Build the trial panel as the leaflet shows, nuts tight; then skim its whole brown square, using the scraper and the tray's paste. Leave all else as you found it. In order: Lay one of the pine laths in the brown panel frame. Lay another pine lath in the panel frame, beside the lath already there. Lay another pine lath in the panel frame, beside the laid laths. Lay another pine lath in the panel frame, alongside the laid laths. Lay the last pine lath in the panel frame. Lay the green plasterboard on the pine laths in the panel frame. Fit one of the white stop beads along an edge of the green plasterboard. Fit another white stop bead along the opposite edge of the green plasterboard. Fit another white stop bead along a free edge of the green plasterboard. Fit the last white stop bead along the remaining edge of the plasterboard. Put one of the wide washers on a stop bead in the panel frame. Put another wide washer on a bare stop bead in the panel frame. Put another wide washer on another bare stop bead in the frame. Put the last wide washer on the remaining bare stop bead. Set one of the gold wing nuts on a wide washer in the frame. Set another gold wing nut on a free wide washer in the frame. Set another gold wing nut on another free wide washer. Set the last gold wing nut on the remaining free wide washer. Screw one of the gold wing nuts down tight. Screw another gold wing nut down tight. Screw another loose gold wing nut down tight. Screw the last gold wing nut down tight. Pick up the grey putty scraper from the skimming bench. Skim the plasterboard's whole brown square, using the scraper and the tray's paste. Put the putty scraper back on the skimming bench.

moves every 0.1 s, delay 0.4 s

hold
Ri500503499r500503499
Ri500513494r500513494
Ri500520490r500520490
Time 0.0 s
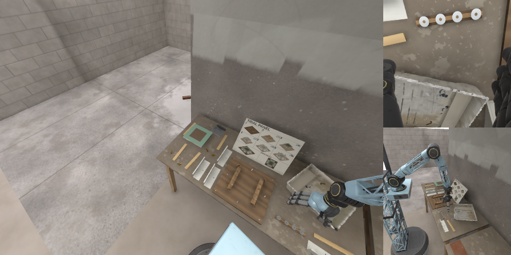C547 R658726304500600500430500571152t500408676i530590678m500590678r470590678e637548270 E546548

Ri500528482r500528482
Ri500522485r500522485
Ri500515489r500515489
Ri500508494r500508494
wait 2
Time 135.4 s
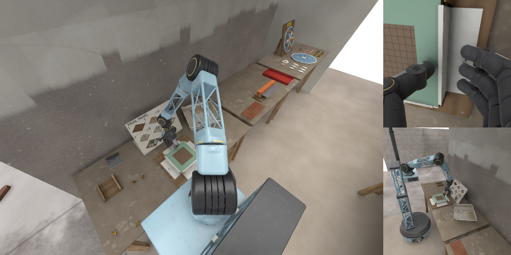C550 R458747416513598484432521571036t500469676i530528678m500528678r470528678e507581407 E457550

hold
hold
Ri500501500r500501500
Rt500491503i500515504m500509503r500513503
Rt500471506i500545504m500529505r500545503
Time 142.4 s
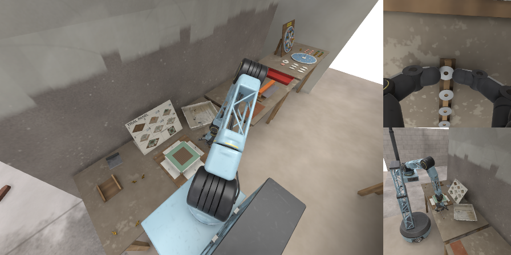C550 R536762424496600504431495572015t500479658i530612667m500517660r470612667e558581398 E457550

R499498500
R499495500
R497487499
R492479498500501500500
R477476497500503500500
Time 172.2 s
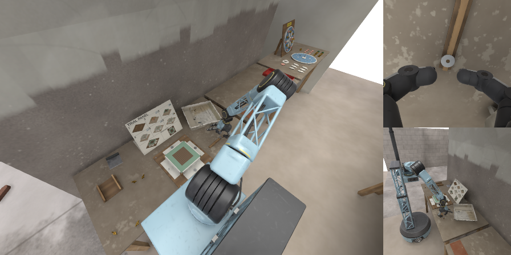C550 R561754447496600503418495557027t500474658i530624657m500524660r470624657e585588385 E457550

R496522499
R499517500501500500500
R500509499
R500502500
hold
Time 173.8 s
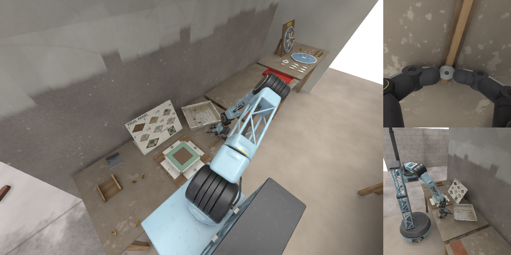C550 R560762446496600503418494557015t500479658i530624657m500517661r470624657e583593388 E457550

Rt500503499i500493506r500492506
Ri500493505r500492506
Rm500496499r500492506
Ri500497502r500492505
Ri500496503
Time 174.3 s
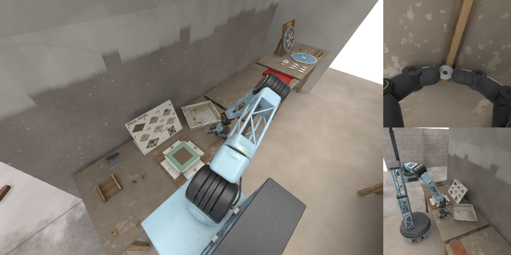C550 R560762446496600503418494557015t500478658i530618663m500516660r470618663e583593388 E457550

Ri500495503m500496498r500496502
Ri500496503r500497502
hold
R500498500i500498501
R500494499i500500499
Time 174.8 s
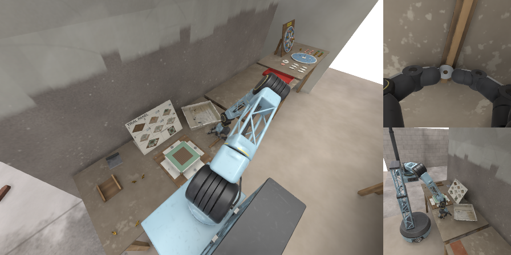C550 R560762446496600503418494557014t500479658i530612668m500516660r470607670e583593388 E457550

R500484499
R498474498i500498501
R489464493
R478460485e490460491
R464469476
R454483468
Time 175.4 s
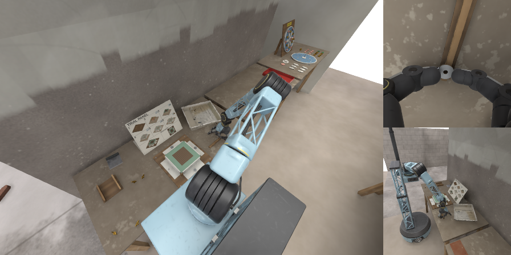C550 R560759446496600503418494557014t500479658i530608670m500516660r470605671e583591387 E457550

R449494466
R450498467e452479516
R457499470e455486514
R464500474e456488512
R467501477
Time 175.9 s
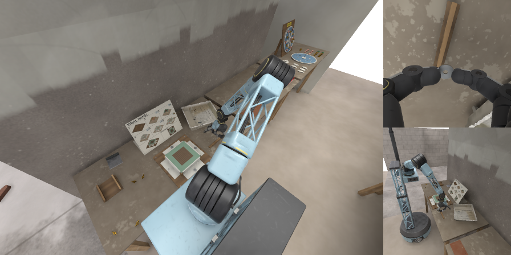C550 R543743435496600504418494557014t500479658i530605671m500516660r470605671e567569388 E457550

R469500480
R473500482
R475500482499500500500
R476500483
R474500483
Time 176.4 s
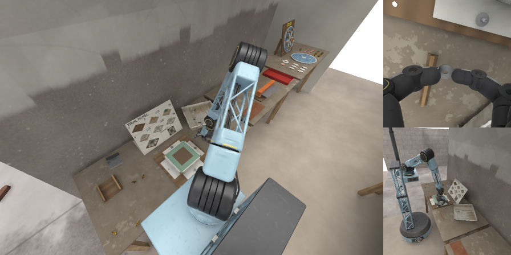C550 R523743421495600504418494557014t500479658i530605671m500516660r470605671e540561395 E457550

R472500481e438497501
R471500479e442498499
R469500478e451499497
R463500474e451500494
R454500468e447500490
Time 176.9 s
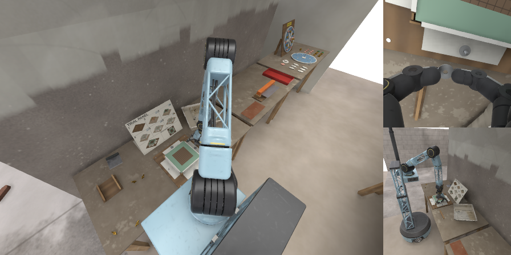C550 R511743413495600503418494557014t500479658i530605671m500516660r470605671e518559397 E457550

R449500465e446500488
R449500465500501500500e445500485
R450500465e443501481
R448501464e442501476
R447503464e443504474
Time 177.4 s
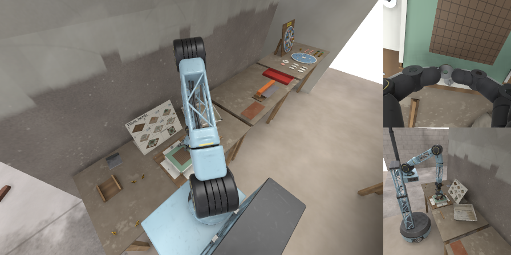C550 R493743400495600503418495557014t500479658i530605671m500516660r470605671e490558394 E457550

R449506464
R460514472
R474524482
R487524492
R496515497
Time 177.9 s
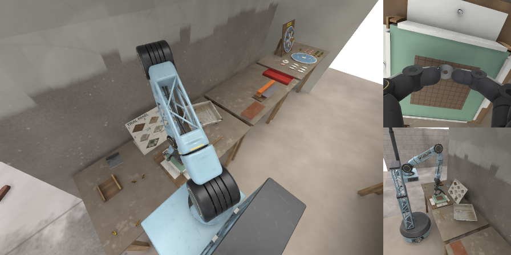C550 R464744380496600503419495558014t500479658i530605671m500516660r470605671e454560381 E457550

R499506499
R500501500
hold
hold
R499503496
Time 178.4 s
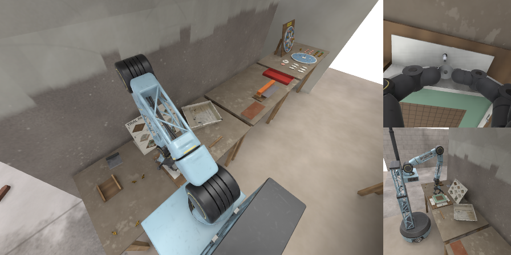C550 R454753373496600503419495558014t500479658i530605671m500516660r470605671e443569379 E457550

R496505492
R497506493
R498504497
R500502500
hold
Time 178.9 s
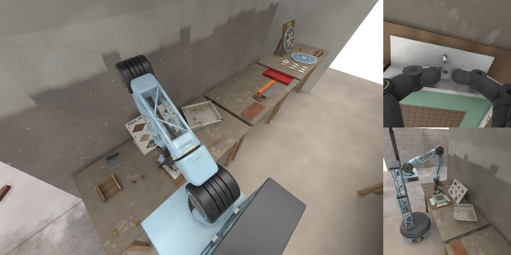C550 R453753373495600503419495558014t500479658i530605671m500516660r470605671e442569379 E457550

hold
hold
R500501500500501500500
R499503500
R499504500
